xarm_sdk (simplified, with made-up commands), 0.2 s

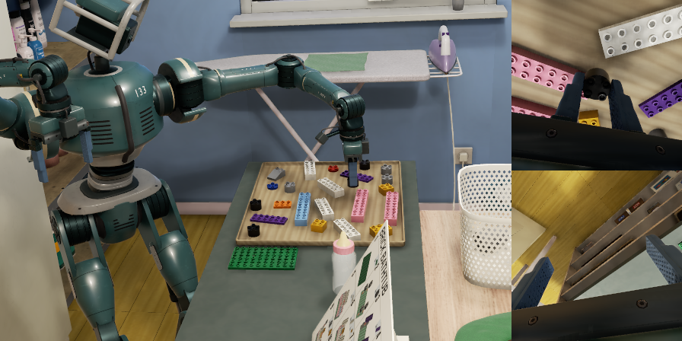R 433 -250 326, 1 0 -100, -35 94 -1, 110. L 409 531 59, 0 1 -100, -83 56 0, 30. Base. Camera 1961 -648 945, -80 45 -40, 52 85 -7
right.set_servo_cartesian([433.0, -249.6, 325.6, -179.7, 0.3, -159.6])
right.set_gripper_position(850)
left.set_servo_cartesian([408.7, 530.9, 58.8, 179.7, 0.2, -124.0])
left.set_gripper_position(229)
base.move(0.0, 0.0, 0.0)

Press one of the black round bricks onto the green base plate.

right.set_servo_cartesian([433.2, -249.7, 325.5, -179.7, 0.3, -159.6])
left.set_servo_cartesian([435.6, 473.8, 59.8, 179.7, 0.2, -125.0])
left.set_gripper_position(145)
